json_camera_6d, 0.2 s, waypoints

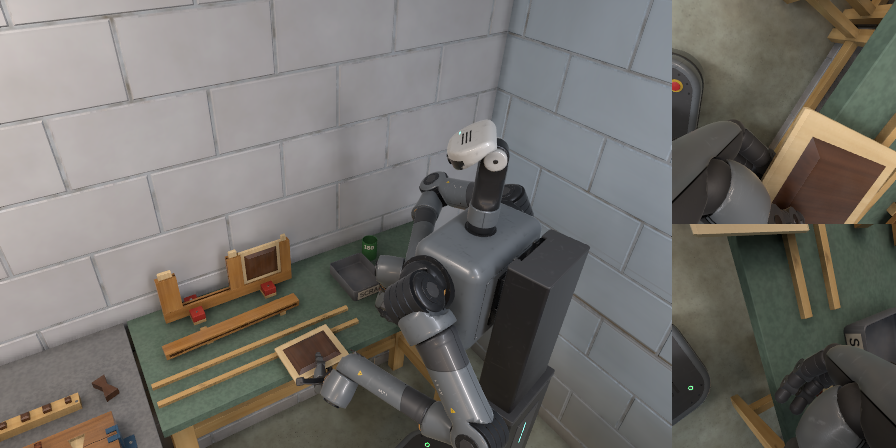R 194 273 1508, 64 65 41, -62 14 77, 50, tips 17 13 123, 27 80 125, 6 80 125, -16 80 121. L -50 386 1440, -18 -52 83, 5 -85 -52, 6, tips 17 -31 123, 24 -54 124, 6 -52 125, -13 -52 120. Base. Camera 1180, 0 -82 -58
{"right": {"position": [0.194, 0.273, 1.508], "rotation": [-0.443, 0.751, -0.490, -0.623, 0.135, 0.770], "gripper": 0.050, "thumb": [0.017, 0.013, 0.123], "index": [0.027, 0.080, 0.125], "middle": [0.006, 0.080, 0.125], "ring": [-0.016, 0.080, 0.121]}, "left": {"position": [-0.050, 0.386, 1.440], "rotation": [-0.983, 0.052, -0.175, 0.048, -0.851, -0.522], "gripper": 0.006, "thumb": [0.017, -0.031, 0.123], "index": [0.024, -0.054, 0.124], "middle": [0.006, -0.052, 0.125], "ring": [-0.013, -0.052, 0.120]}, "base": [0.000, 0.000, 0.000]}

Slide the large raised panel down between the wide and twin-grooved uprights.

{"right": {"position": [0.194, 0.273, 1.508], "rotation": [-0.443, 0.751, -0.490, -0.623, 0.135, 0.770], "gripper": 0.050, "thumb": [0.017, 0.013, 0.123], "index": [0.026, 0.080, 0.125], "middle": [0.006, 0.080, 0.125], "ring": [-0.016, 0.080, 0.121]}, "left": {"position": [-0.049, 0.385, 1.440], "rotation": [-0.983, 0.048, -0.178, 0.054, -0.849, -0.525], "gripper": 0.000, "thumb": [0.021, -0.070, 0.104], "index": [0.022, -0.033, 0.113], "middle": [0.006, -0.038, 0.117], "ring": [-0.013, -0.049, 0.119]}, "base": [0.000, 0.000, 0.000]}
